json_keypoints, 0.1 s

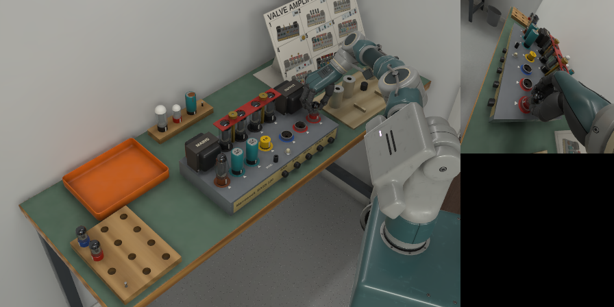R 317 -695 104, 10 8 -99, 76 64 13, 19, tips 15 27 124, 24 63 125, 6 61 125, -10 40 62, -21 40 56. Base. Camera 151 604 1175, 23 -67 -70, -95 -32 0
{"arm": {"points": [305.0, -704.6, 223.1, 302.5, -707.8, 101.6, 332.2, -682.9, 106.6], "thumb": [14.9, 27.5, 123.6], "index": [24.1, 62.6, 125.0], "middle": [5.8, 60.6, 124.7], "ring": [-9.8, 40.1, 62.1], "little": [-20.8, 39.6, 56.1]}, "base": [0.0, 0.0, 0.000]}

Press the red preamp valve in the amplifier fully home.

{"arm": {"points": [304.9, -704.6, 223.4, 308.2, -703.0, 102.9, 326.5, -687.7, 106.0], "thumb": [17.9, 52.9, 115.1], "index": [22.0, 49.1, 120.5], "middle": [5.8, 47.6, 118.7], "ring": [-9.8, 40.1, 58.6], "little": [-20.9, 39.8, 53.6]}, "base": [-0.1, 0.0, 0.000]}
